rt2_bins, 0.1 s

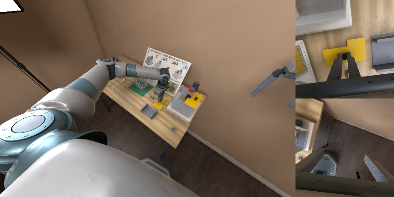R 648 -336 315, 0 0 -100, 0 -100 0, 128. L 614 184 26, 0 0 -100, -98 19 0, 16. Base. Head 28 51. Camera 124 35 673, 55 30 -78, 47 -88 0

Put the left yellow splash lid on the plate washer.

0 128 128 128 128 128 128 0 128 128 141 128 128 128 255 128 128 128 128 128
